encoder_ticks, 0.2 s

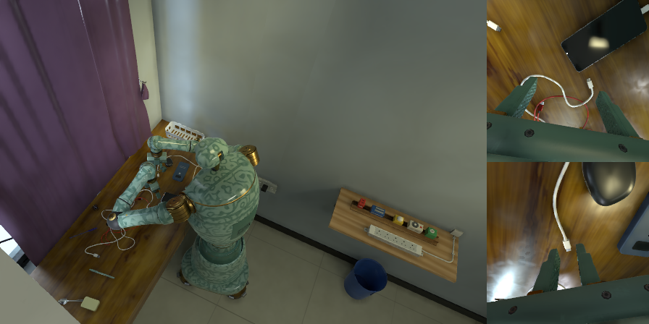R joints 71 -5 -56 59 101 -125 -47, 528 50 301, -18 14 -97, -60 -80 -1, 25. L joints 70 49 -64 129 120 -120 8, 387 170 366, -5 -13 -99, -95 30 1, 85. Torso joints 247. Base. Camera -570 743 2120, 35 -50 -80, -71 -69 12
2851,1986,1410,2716,3197,631,1513,25,2840,2602,1325,3520,3416,679,2145,85,247,0,0,2048

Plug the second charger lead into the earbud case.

2837,1983,1407,2712,3174,652,1503,25,2840,2602,1325,3520,3416,679,2145,85,247,0,0,2048
